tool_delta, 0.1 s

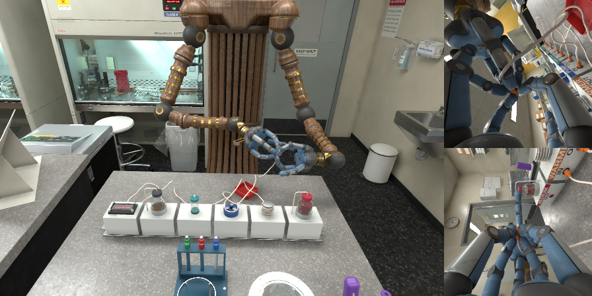R 248 578 1054, 61 15 -78, 53 66 53, 11, tips 0 -15 179, 17 0 179, 0 15 180, -16 0 179. L 250 583 1026, -99 -10 -8, -11 98 13, 6, tips 0 13 162, 116 0 177, 1 -13 162, -115 0 177. Base. Camera 812, 1 47 88, 100 -2 0

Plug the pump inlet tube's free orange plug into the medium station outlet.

R500500500500500500489t500499499i497500500m500497500r505500500 L500500500500500500494t500492494i501500500m500512491r500500500 B500500500
